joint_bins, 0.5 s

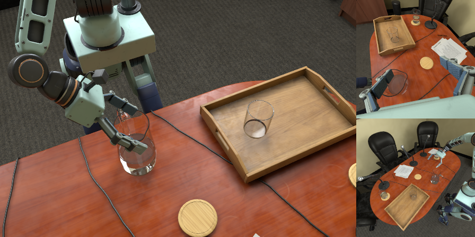R joints 13 21 -19 108 56 71 34, 514 -38 299, 31 64 -70, 95 -17 26, 138. Torso joints 327. Camera 982 -140 969, -55 24 -80, 41 91 -1

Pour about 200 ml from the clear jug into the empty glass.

164 179 143 93 91 178 109 255 128
